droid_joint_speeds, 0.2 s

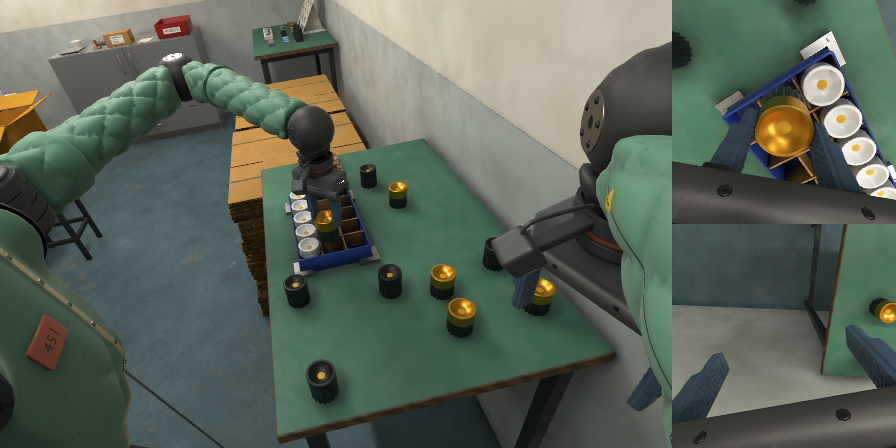R joints 112 67 -93 115 -75 102 -130, 654 -379 319, 0 0 -100, 0 100 0, 110. L joints 98 50 -97 125 93 -86 104, 624 158 135, 0 0 -100, -49 87 0, 49. Torso joints 581. Base. Camera 396 -490 638, 29 74 -61, 89 -44 -12

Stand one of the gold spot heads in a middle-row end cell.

[0.00, 0.00, 0.00, 0.00, 0.00, 0.00, 0.00, 0.00, 0.03, 0.37, -0.05, -0.11, 0.00, -0.02, -0.48, 0.64, -0.001, 0.000, 0.000, 0.00]
